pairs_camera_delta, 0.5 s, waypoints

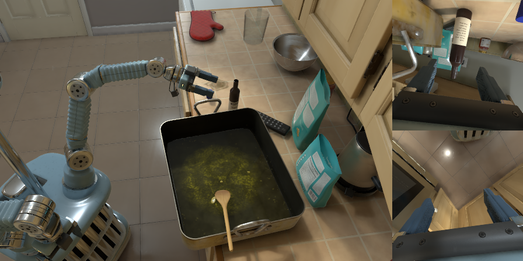R -376 342 892, 0 66 75, 42 -68 60, 94. L 62 -170 1186, 95 32 4, 22 -74 64, 75. Camera 1820, 0 -66 -75

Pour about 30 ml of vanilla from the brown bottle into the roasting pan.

R: position x=+0 y=+1 z=+0 | L: position x=+32 y=+12 z=+3 grip=-11
